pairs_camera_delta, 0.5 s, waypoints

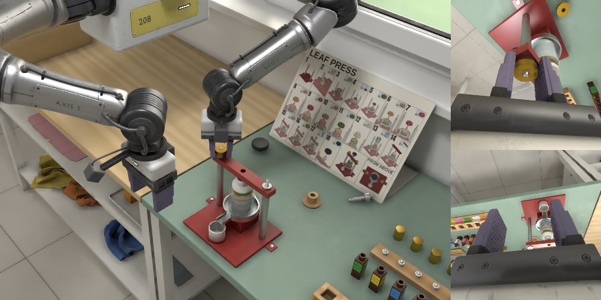R -138 79 963, -2 78 63, -68 -47 56, 60. L -11 -1 1267, -2 78 62, 100 2 1, 29. Base. Camera 994, 2 -78 -63

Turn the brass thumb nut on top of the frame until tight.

R: position x=+0 y=+0 z=+0 rotation rx=-0.1 ry=+0.2 rz=-0.2 | L: position x=+1 y=-1 z=-1 rotation rx=-0.2 ry=+7.4 rz=+6.0 grip=-29 | base forward=-1 left=+0 turn_left=+0.0
